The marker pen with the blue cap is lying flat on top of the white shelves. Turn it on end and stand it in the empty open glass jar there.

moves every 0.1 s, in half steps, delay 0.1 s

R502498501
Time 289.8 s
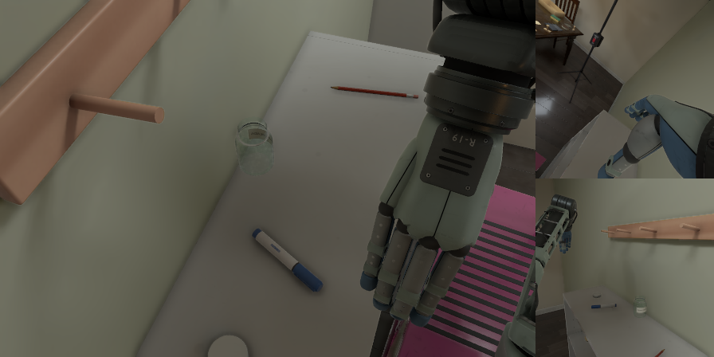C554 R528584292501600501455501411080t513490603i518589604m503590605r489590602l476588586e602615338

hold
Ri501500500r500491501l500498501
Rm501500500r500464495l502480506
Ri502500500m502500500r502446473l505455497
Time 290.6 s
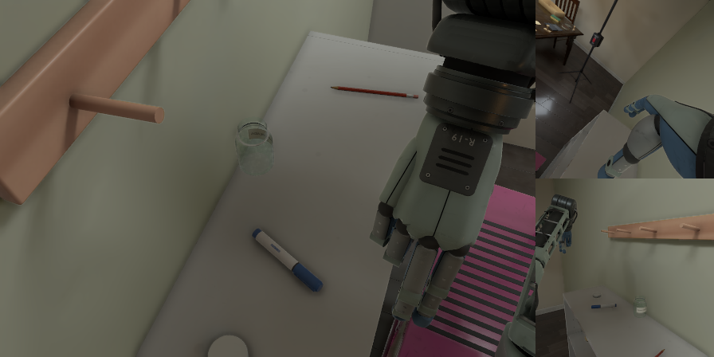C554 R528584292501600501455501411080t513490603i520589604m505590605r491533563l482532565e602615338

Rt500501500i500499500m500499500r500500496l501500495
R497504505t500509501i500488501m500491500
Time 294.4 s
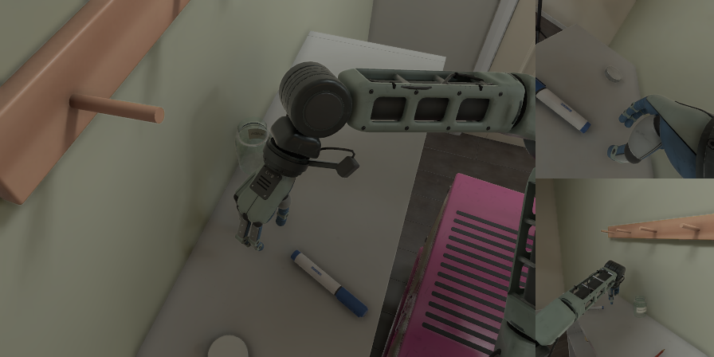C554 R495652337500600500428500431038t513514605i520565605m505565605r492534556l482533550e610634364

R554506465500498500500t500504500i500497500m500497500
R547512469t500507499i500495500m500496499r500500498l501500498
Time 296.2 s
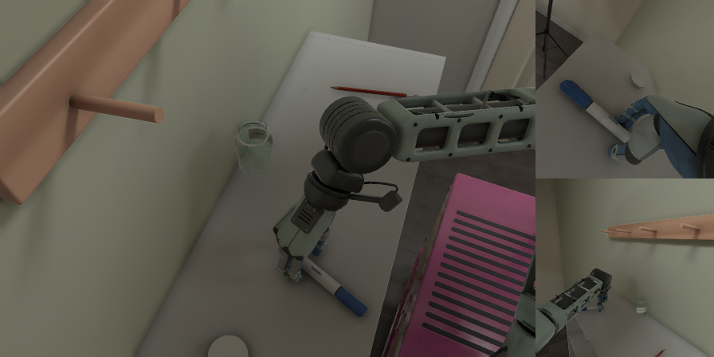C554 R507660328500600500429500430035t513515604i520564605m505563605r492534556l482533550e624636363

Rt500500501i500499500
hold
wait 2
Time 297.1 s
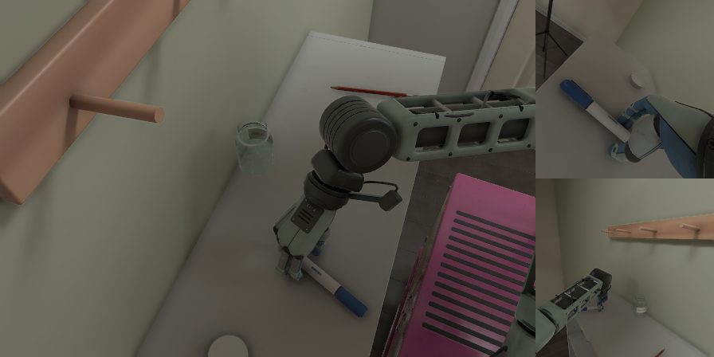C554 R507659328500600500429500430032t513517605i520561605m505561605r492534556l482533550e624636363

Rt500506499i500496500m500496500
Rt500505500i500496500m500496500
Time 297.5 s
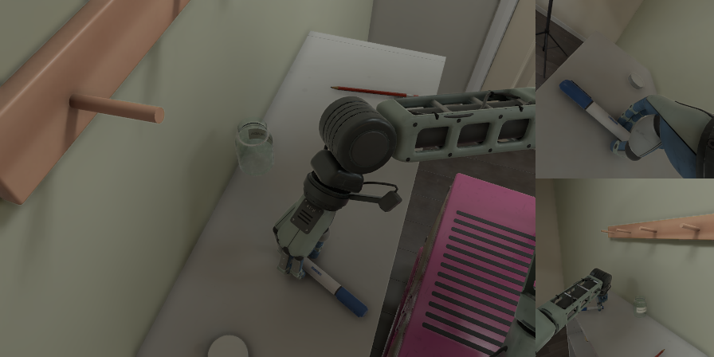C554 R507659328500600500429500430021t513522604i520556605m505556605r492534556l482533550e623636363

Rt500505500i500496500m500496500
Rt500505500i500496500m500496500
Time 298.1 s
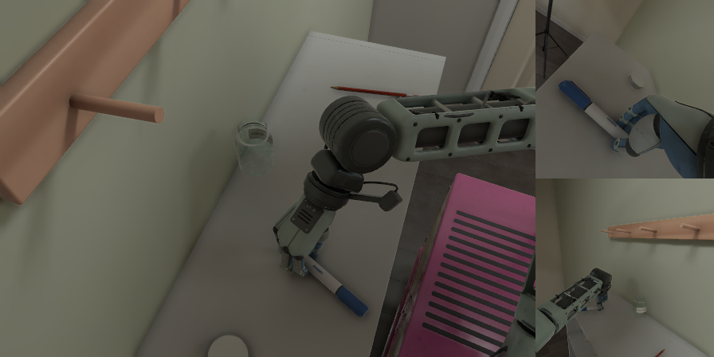C554 R507659328500600500429500430014t513524605i520551606m505551606r492534556l482533550e623636363

R502500501t501515496i499494498m500496498r500500497l501500498
R501492503m500495498l501500498
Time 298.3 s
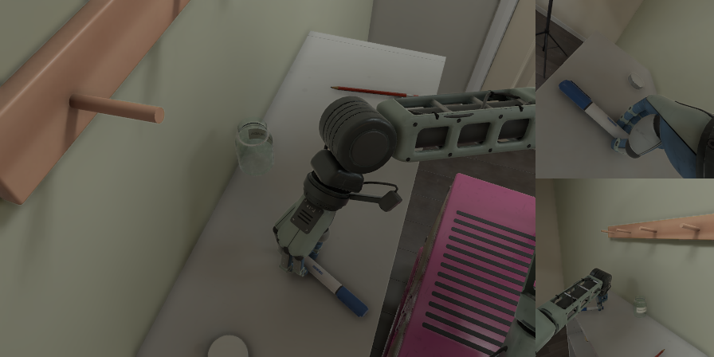C554 R507659328500600500429500430013t513525605i520551605m505551605r492534555l482533549e623636363

R501484503r500500498l501500498
R498466504506498507500t501512496r500500498
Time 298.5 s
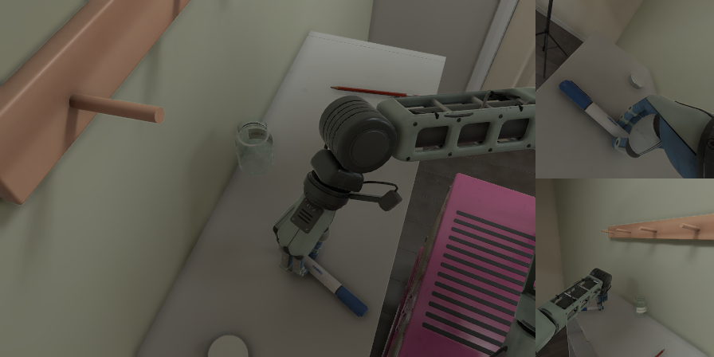C554 R507659328500600500429500430012t513526604i520551605m505551605r492534553l483533548e623636363

R495446506513496515500r500500498l500500498
R494436508519494520500
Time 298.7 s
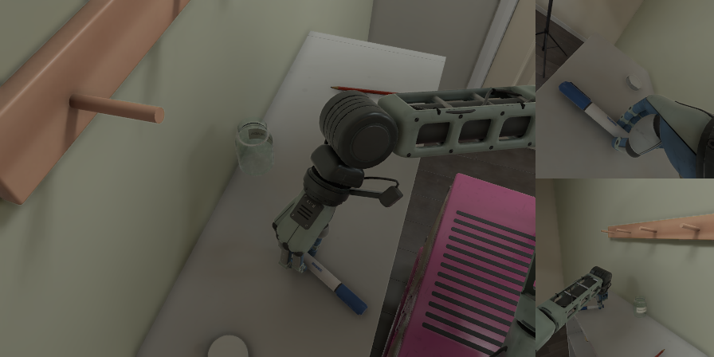C554 R507656329498600502429500429012t513526604i520551605m505551605r492533552l483533547e623636362

R497434507521494525500t501512497r500500498l500500498
R496434509523494526500
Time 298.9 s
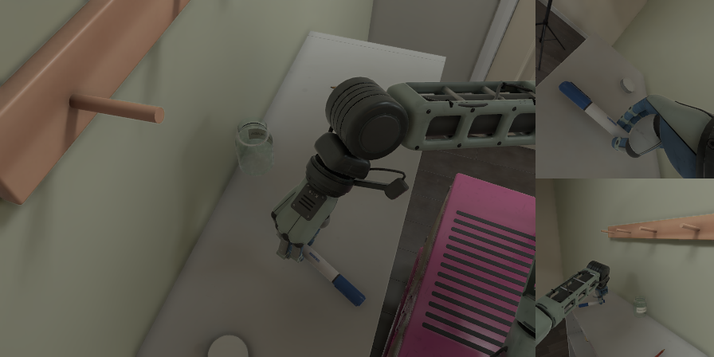C554 R505649330491599509431500428012t513526604i520551605m505551605r492533551l482533546e623634361

R495434511525492527500
R496436514525492527500r500501498l500501499
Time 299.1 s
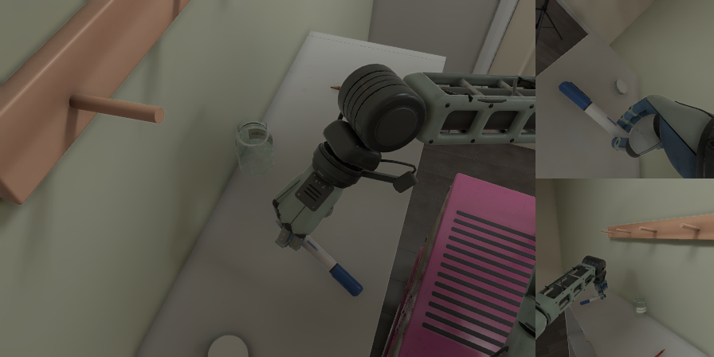C554 R504642331480597517433499426012t513526605i520551605m505551605r492533550l482533545e625633359

R496436518524494529500
R493440521524494529500
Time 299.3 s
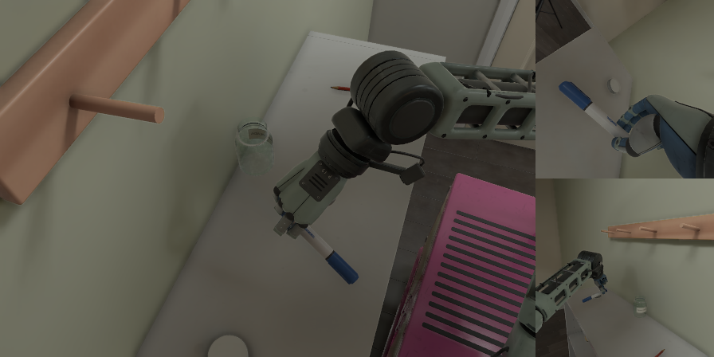C554 R503635333470592525435500424012t513526605i520551605m505551605r492533549l482533544e626633358

R494444523525492527500
R491444529527492528500
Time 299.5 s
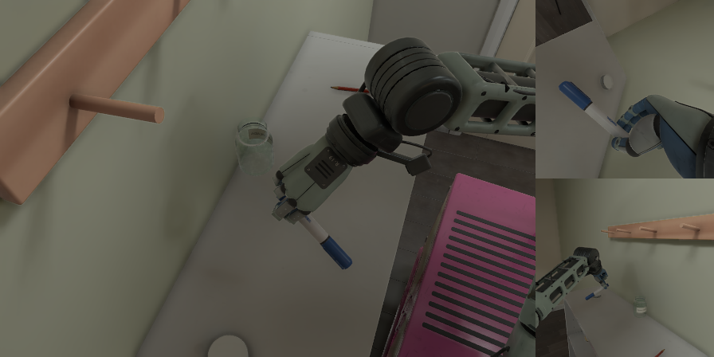C554 R502628335460586532437500422012t513526605i520551605m505551605r492534548l482534544e626633358

R491446533525492527500
R489450537524494529500
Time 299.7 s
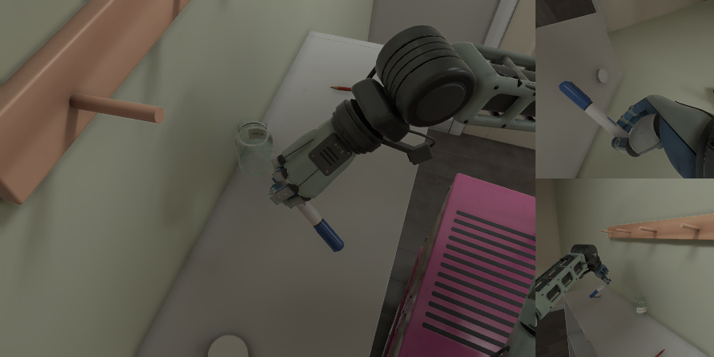C554 R501622338451578539439501420012t513526605i520551605m505551605r492534548l482534544e627634359

R488456541524494529500e501520522
R489458543525492527500
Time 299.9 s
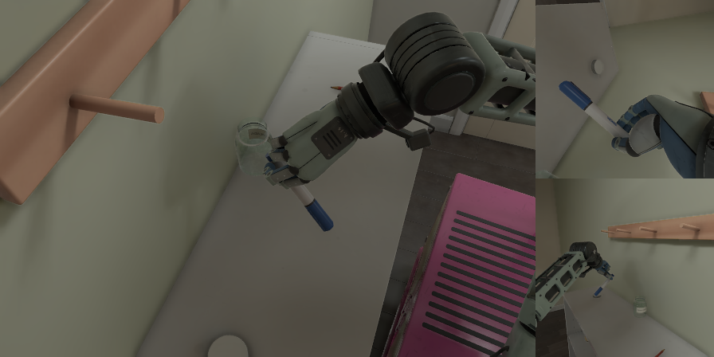C554 R499616343442569544441502419012t513526605i520551605m505551605r492534548l482534544e627635360

R489464548525492527500
R487468551526494530500
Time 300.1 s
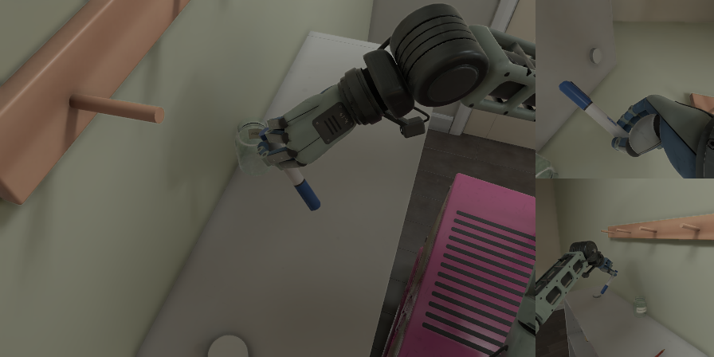C554 R497612347434558548444504417012t513526605i520551605m505551605r492534548l482534544e627638363

R486474553524494529500
R485480557525492527500
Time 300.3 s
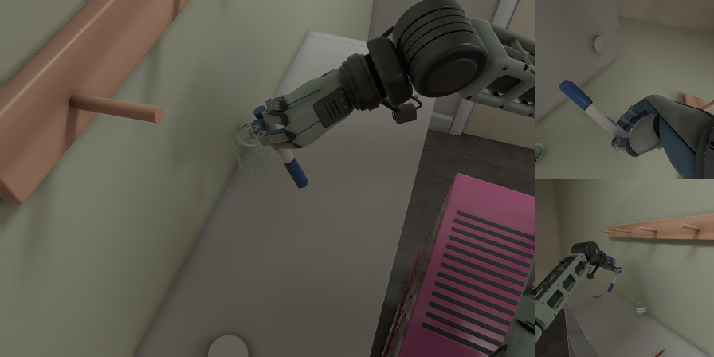C554 R495608353427546551445506417012t513526605i520551605m505551605r492534548l482534544e627641366

R483488560525494527500
R481498564523494526500
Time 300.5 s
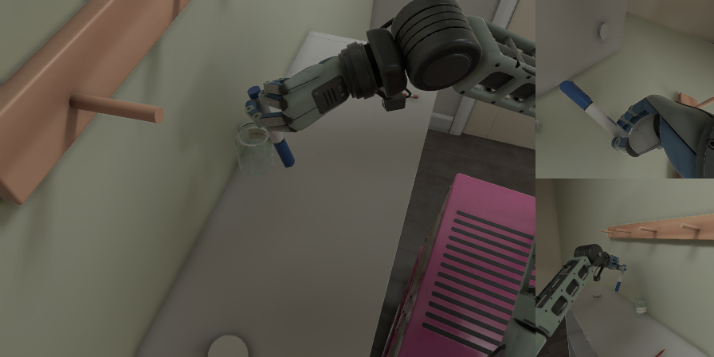C554 R493605359422533552447508416012t513526605i520551605m505551605r492534548l482534544e626645370

R481506564522494524500
R483510552514496517500
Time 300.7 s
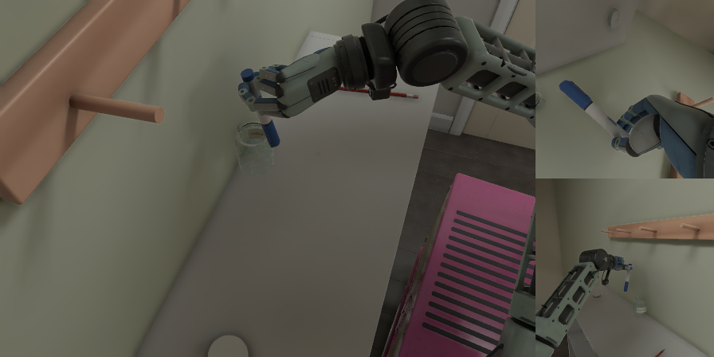C554 R491604366418521553448510415012t513526605i520551605m505551605r492534548l482534544e625650375

R488510536508498510500
R494506517
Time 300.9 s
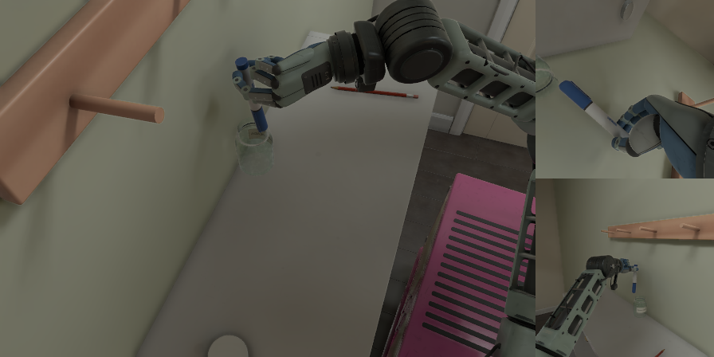C554 R489605372416512552449512415012t513526605i520551605m505551605r492534548l482534544e624656379

hold
R502498501
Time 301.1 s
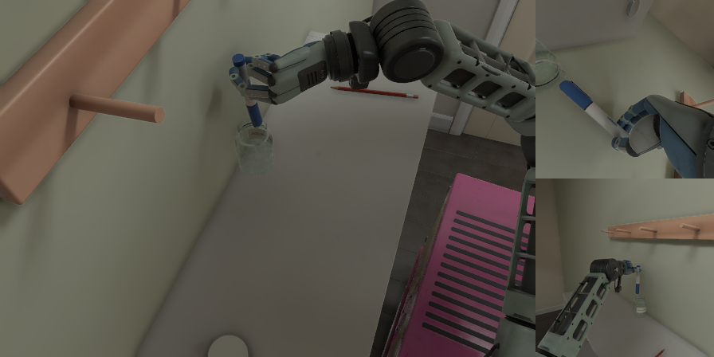C554 R487606374415509552449512415012t513526605i520551605m505551605r492534548l482534544e623658381

hold
Rm499494497r500501499l500501499
R501500503
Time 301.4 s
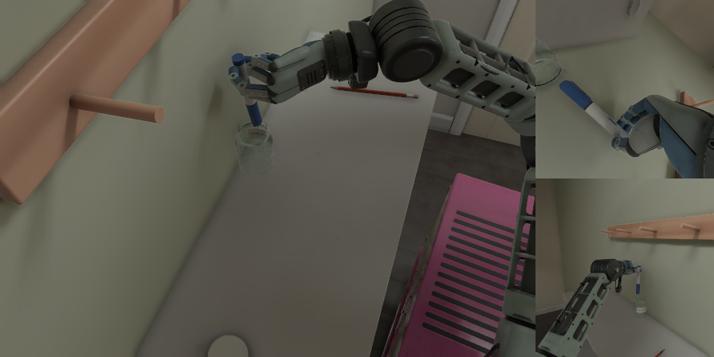C554 R487606375415509552449512415012t513526605i520551605m505551605r492534548l482534544e623658381

R498504508
R498516510
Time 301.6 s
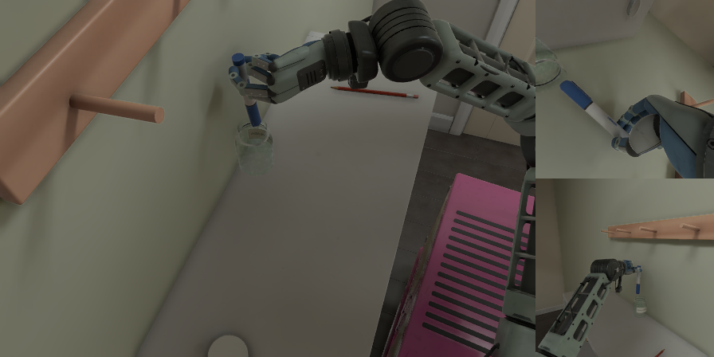C554 R487606375415509552449512415012t513526605i519551605m505551605r492535547l482535543e623658381

R498530508r499501499
R502550505501500503500
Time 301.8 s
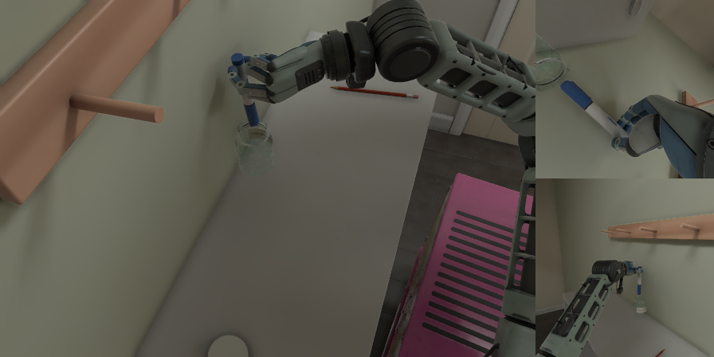C554 R487608376415509552449512415012t513526605i519551605m505551605r492535547l482535543e623659382

R507568503e526542514
R510574502
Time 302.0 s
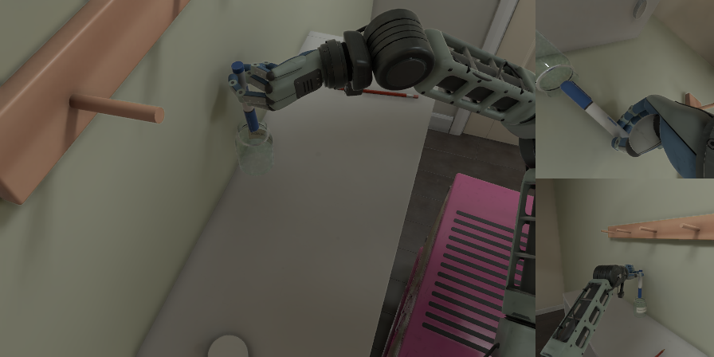C554 R487613377415509552449512415012t513526605i519551605m505551605r491536547l482535543e625661383

R508572502
R506558501
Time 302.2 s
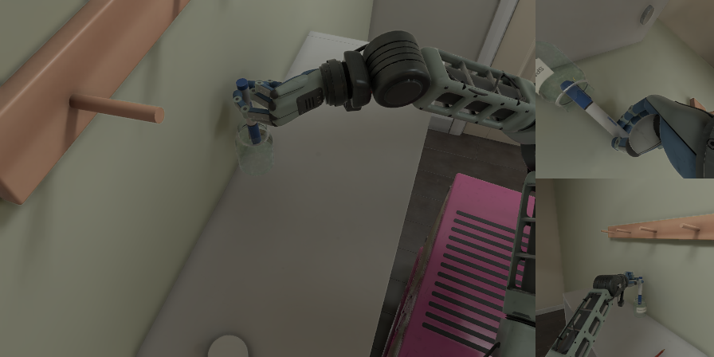C554 R487622377415508552449512415012t513526605i519551605m505551605r491536547l482535543e628666384

R506542501
R504526500
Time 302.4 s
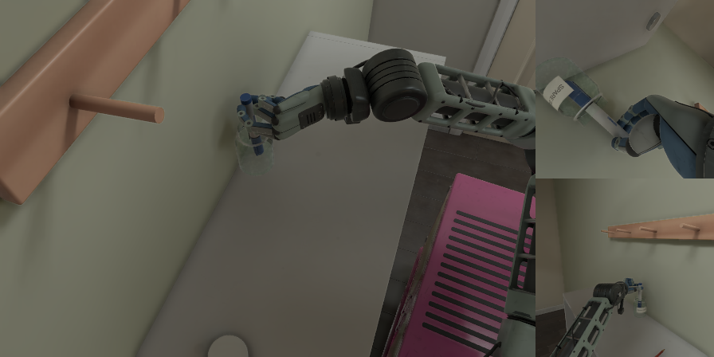C554 R488628377415508552449512415012t513526605i519551605m505551605r491536547l482535543e631669385

R503514499
hold
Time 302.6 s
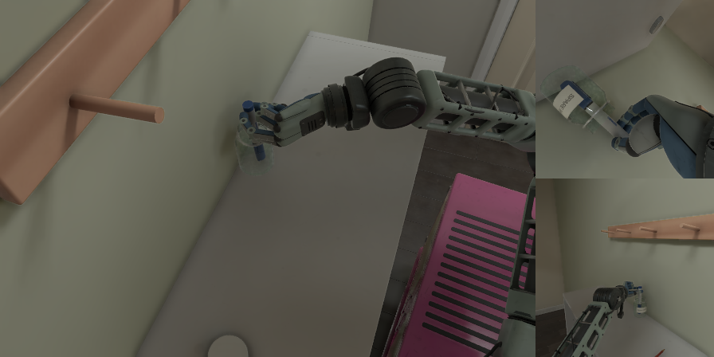C554 R488632377415508552449512415012t513526605i519551605m505551605r491536547l482535543e632670385

hold
hold
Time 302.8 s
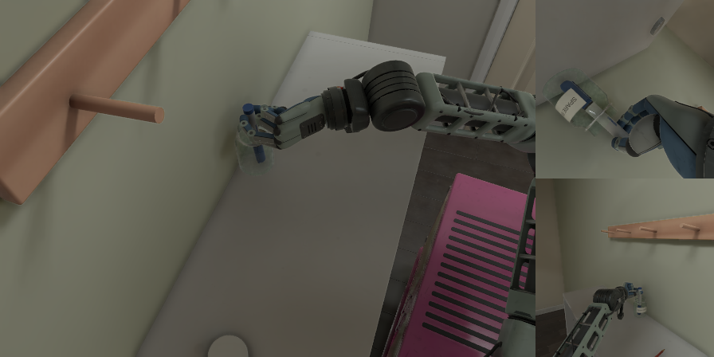C554 R488632377415508552449512415012t513526605i519551605m505551605r491536547l482535543e632671385

Rt500507498i500496499m500497499
Rt500501500i500499500m500499500
Rt500499500i500501500m500501500
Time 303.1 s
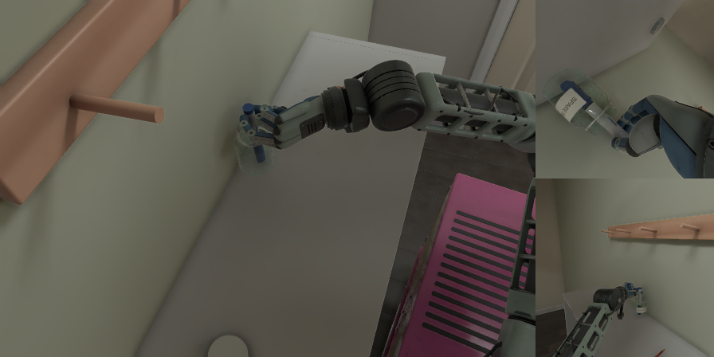C554 R488632377415508552449512415012t513526605i520551605m505551605r491536547l482535543e632671385

Rt500498500i500503500m500502500
Rt500497500i500504500m500504500
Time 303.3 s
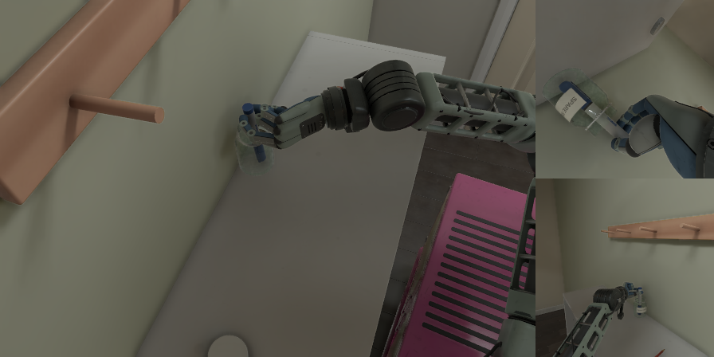C554 R488632377415508552449512415014t513525605i520552606m505552605r491536547l482535543e632671385

Rt500494500i500506500m500506500r500499501l500500501
Rt500491500i500509500m500509500r501498503
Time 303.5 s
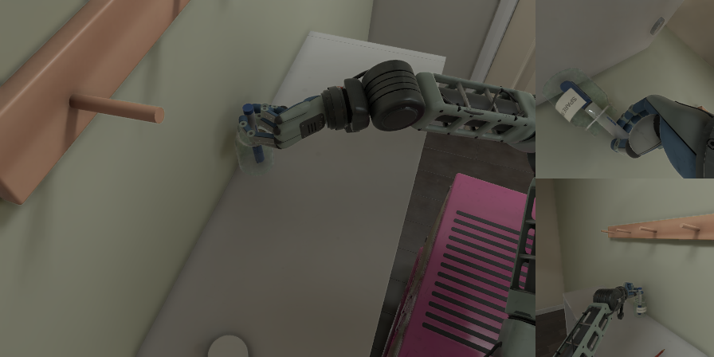C554 R488632377415508552449512415018t512523605i520554605m505553605r491536547l482535543e632671385

Rm500508500r500499505l501498504
Rt500496499l500499503
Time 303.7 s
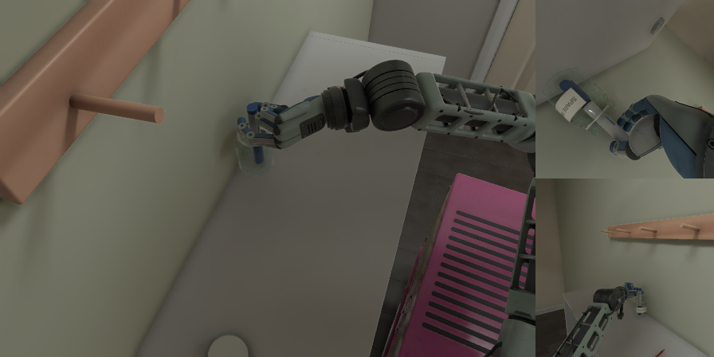C554 R488632377415508552449512415027t512519605i520559605m505558605r491535548l481535543e632671385

Rr500500502l501499505
Rr500501503
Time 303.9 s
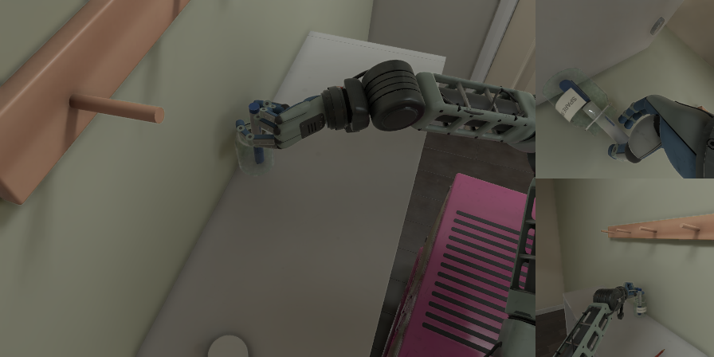C554 R488632377415508552449512415035t512515605i520563605m505563605r491534551l482533546e632671385

Rm501500500l501499502
R505496498r500500502l500500501
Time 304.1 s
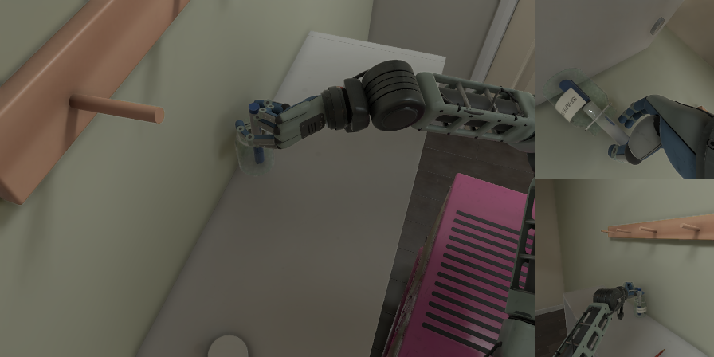C554 R488632377415508552449512415035t512515604i520563605m505563605r492534552l482533548e632671385

R510486493l500500501
R520474485r500499501
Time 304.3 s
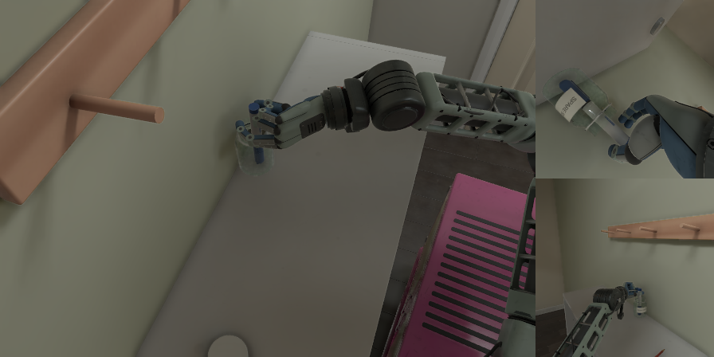C554 R489632377415508552449512415035t512515604i520563605m505563605r492535554l482533549e633671385

R537456473
R551446466
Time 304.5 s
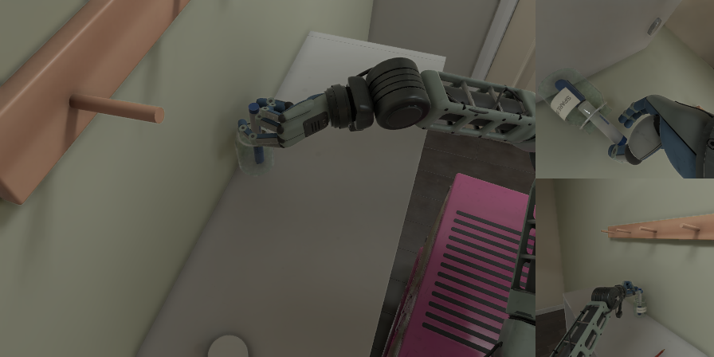C554 R490630376415508552449512415035t512515604i520563605m506563605r492534554l482533550e633669384

R557444467r500500501
R556450471
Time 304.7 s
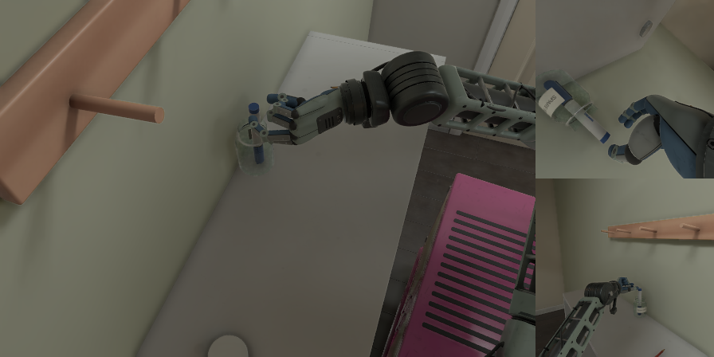C554 R495624372415508552449512415035t512515604i520563605m506563605r492534555l482533550e636667382

R540466481
R525478489
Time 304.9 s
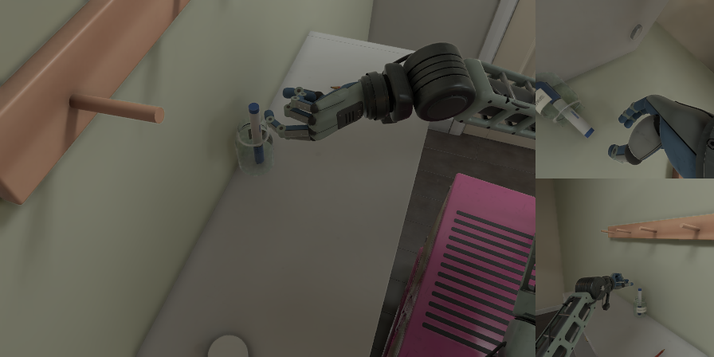C554 R501619369415508552449512415035t512515604i520563605m506563605r492534555l482533550e640666379

R511490496
hold
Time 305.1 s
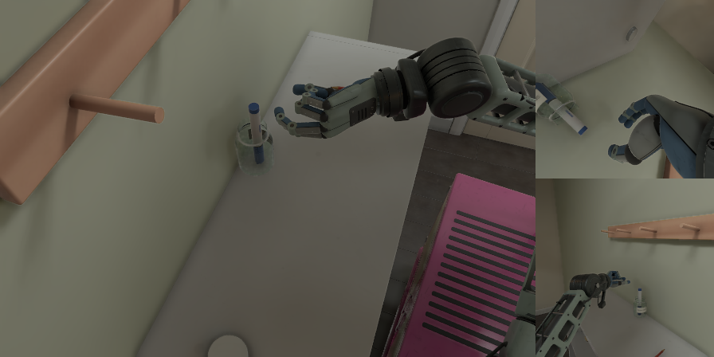C554 R504616368415508552449512415035t512515604i520563605m506563605r492534556l482533550e641666379

hold
hold
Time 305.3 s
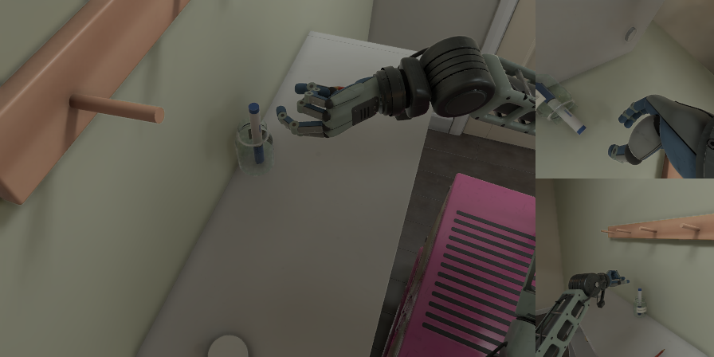C554 R504616368415508552449512415035t512515604i520563605m506563605r492534556l482533550e641665378

hold
hold
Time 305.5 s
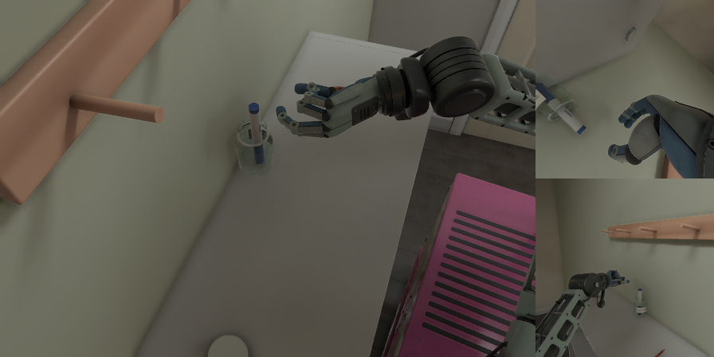C554 R504616368415508552449512415035t512515604i520563605m506563605r492534556l482533550e641666378

hold
hold
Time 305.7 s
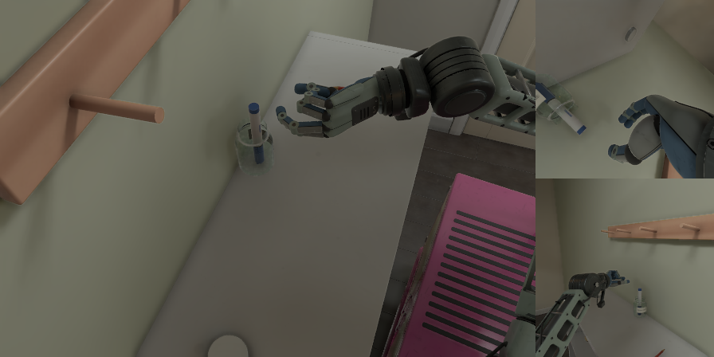C554 R504616368415508552449512415035t512515604i520563605m506563605r492534556l482533550e641666378

hold
hold
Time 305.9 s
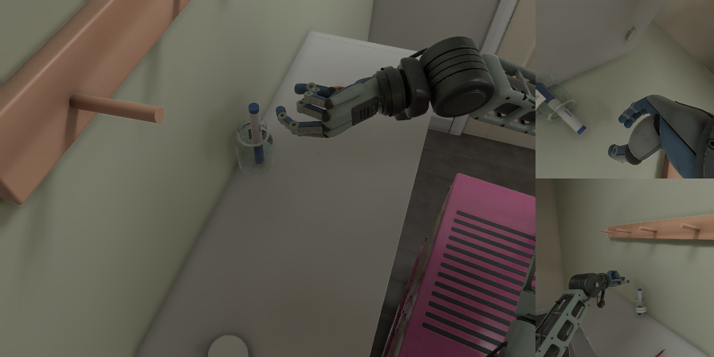C554 R504616368415508552449512415035t512515604i520563605m506563605r492534556l482533550e641666378

done
